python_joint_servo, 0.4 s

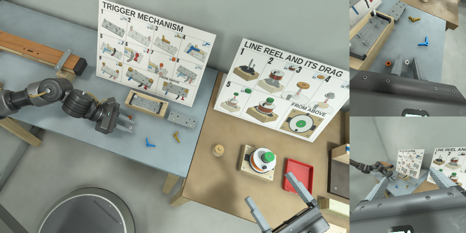R joints 20 66 -6 89 -52 49 -134, 527 -409 306, 41 91 -7, 91 -41 3, 110. L joints 22 23 -38 102 -50 -32 -137, 503 39 20, 38 -67 -64, -87 -49 0, 26. Torso joints 830. Base. Camera 309 -231 843, 37 18 -91, 61 -79 9
right.servo_j([0.354, 1.148, -0.108, 1.559, -0.904, 0.847, -2.333])
right.gripper.move(0.110)
left.servo_j([0.392, 0.405, -0.656, 1.782, -0.879, -0.565, -2.384])
left.gripper.move(0.026)
torso.move(0.830)
base.move(0.000, 0.000, 0.000)

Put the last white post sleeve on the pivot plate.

left.servo_j([0.391, 0.405, -0.656, 1.777, -0.877, -0.562, -2.388])
left.gripper.move(0.000)
